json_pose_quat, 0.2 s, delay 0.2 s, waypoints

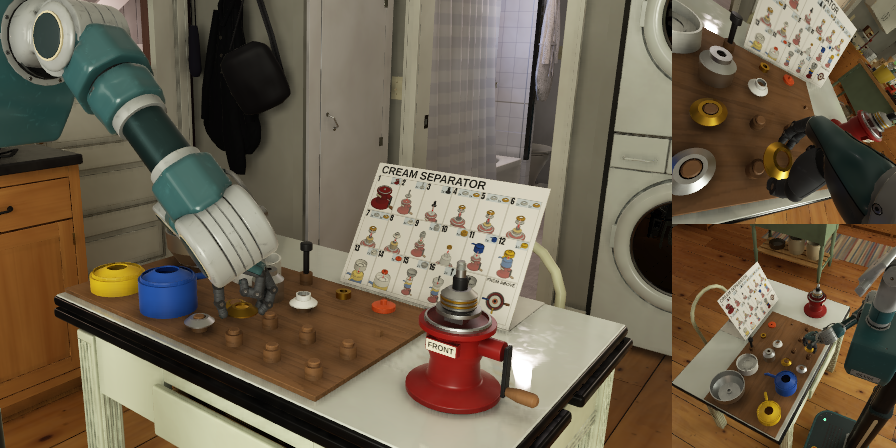R 322 -206 853, -1 -1 -100, 86 -51 0, 52, tips 15 12 124, 24 80 125, 6 79 126, -10 41 61, -22 40 55. Camera -517 -962 1329, 80 53 -27, 56 -83 2
{"arm": {"position": [0.322, -0.206, 0.853], "rotation": [0.002, 0.870, 0.493, -0.008], "gripper": 0.052, "thumb": [0.015, 0.012, 0.124], "index": [0.024, 0.080, 0.125], "middle": [0.006, 0.079, 0.126], "ring": [-0.010, 0.041, 0.061], "little": [-0.022, 0.040, 0.055]}}

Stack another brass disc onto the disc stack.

{"arm": {"position": [0.350, -0.318, 0.953], "rotation": [0.003, 0.904, 0.427, -0.011], "gripper": 0.049, "thumb": [0.015, 0.015, 0.124], "index": [0.023, 0.078, 0.125], "middle": [0.006, 0.078, 0.125], "little": [-0.021, 0.040, 0.056]}}
